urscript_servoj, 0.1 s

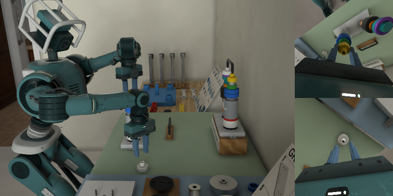R joints 106 60 -110 107 -84 82 91, 438 -289 76, -1 1 -100, -72 -70 0, 33. L joints 107 4 -79 89 -73 102 -135, 376 -61 236, 0 0 -100, 68 73 0, 35. Torso joints 287. Base. Camera 577 -1297 596, -10 95 -29, 99 9 -5
servoj([1.8549, 1.0453, -1.9227, 1.8719, -1.4576, 1.4312, 1.5942]) # right
rq_move(180) # right
servoj([1.8644, 0.0688, -1.3817, 1.5452, -1.2762, 1.7777, -2.3577]) # left
rq_move(173) # left
set_torso([0.287])
set_base([0.000, 0.000, 0.0000])

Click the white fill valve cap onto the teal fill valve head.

servoj([1.8262, 0.0629, -1.3412, 1.5482, -1.3127, 1.8135, -2.8053]) # left
rq_move(188) # left
set_base([0.000, 0.000, 0.0002])
